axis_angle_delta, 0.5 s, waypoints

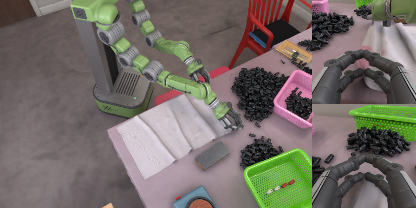R 845 -499 46, 84 -41 -35, -43 -90 0, 0, tips 18 -3 146, 18 6 148, -18 7 144, -18 -8 144. L 651 -278 40, 71 -60 -37, -64 -77 -1, 0, tips 18 3 147, 18 -6 147, -18 -7 144, -18 8 144. Camera 583 -1133 1087, -14 53 -84, 97 26 0

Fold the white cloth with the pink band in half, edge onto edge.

right position: 0.0 0.0 0.0; thumb: 0.0 3.3 -2.4; index: 0.0 -4.8 -4.1; middle: 0.0 -3.9 -3.0; ring: 0.0 4.0 -3.1
left position: 0.4 0.2 1.1; thumb: 0.0 -3.4 -2.5; index: 0.0 4.7 -4.0; middle: 0.0 4.0 -3.1; ring: 0.0 -4.0 -3.0
